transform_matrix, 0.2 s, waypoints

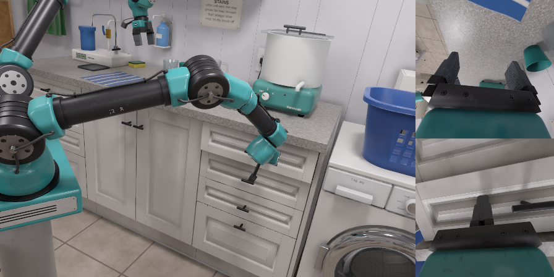R 860 -237 790, 74 44 -51, -52 86 0, 0. L 627 508 1122, 12 -21 -97, 86 51 -1, 92. Camera 11 -1024 1325, 52 76 -39, 84 -53 10
right matrix: -0.432 -0.516 0.739 0.860 -0.263 0.856 0.444 -0.237 -0.862 -0.003 -0.506 0.790; gripper: 0.000
left matrix: -0.501 0.858 0.115 0.627 0.833 0.514 -0.207 0.508 -0.237 -0.008 -0.972 1.122; gripper: 0.092

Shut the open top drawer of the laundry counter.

right matrix: -0.432 -0.515 0.740 0.871 -0.263 0.857 0.443 -0.230 -0.862 -0.003 -0.506 0.790
